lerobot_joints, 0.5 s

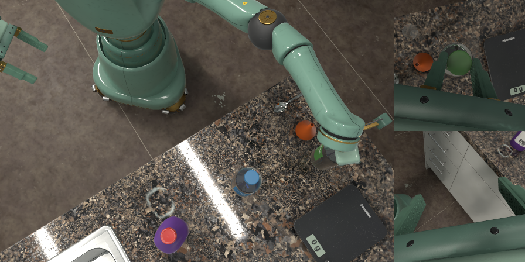R joints 78 44 -44 129 -105 84 -58, 399 -48 215, 9 79 -60, 88 22 42, 110. L joints 130 61 -116 31 -147 118 32, 435 758 202, -13 40 -91, 95 31 0, 35. Torso joints 278. Camera 702 436 1125, -23 -5 -97, -22 98 0
{"right_j1.pos": 78.5, "right_j2.pos": 43.7, "right_j3.pos": -43.7, "right_j4.pos": 128.7, "right_j5.pos": -104.7, "right_j6.pos": 83.8, "right_j7.pos": -58.1, "right_grip.pos": 100, "left_j1.pos": 130.5, "left_j2.pos": 60.9, "left_j3.pos": -116.0, "left_j4.pos": 31.4, "left_j5.pos": -147.4, "left_j6.pos": 117.9, "left_j7.pos": 32.5, "left_grip.pos": 32, "t1.pos": 277.7}

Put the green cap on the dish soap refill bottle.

{"right_j1.pos": 78.5, "right_j2.pos": 43.6, "right_j3.pos": -43.8, "right_j4.pos": 128.6, "right_j5.pos": -104.8, "right_j6.pos": 83.8, "right_j7.pos": -58.0, "right_grip.pos": 100, "left_j1.pos": 129.4, "left_j2.pos": 62.6, "left_j3.pos": -115.4, "left_j4.pos": 34.4, "left_j5.pos": -147.0, "left_j6.pos": 117.0, "left_j7.pos": 34.9, "left_grip.pos": 1, "t1.pos": 277.7}
